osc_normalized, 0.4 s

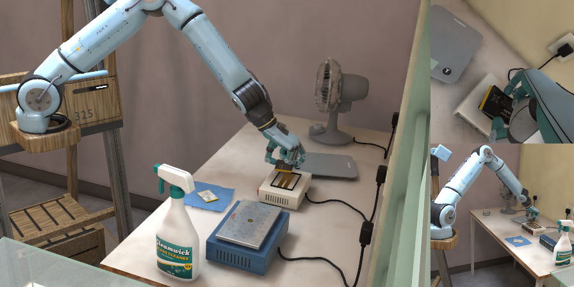R 744 442 75, 0 1 -100, 80 61 0, 28, tips 16 18 107, 17 76 108, 6 45 63, -10 42 57, -22 42 52. Camera 1583 -497 692, -71 58 -40, 62 78 3

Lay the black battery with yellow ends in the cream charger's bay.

[0.071, -0.029, -0.085, -0.002, -0.009, -0.129, 0.74, 0.000, 0.000, 0.000, 0.000, 0.000, 0.000, 0.000, 0.000, 0.000, 0.000, 0.000, 0.000, 0.000, 0.000, 0.000]
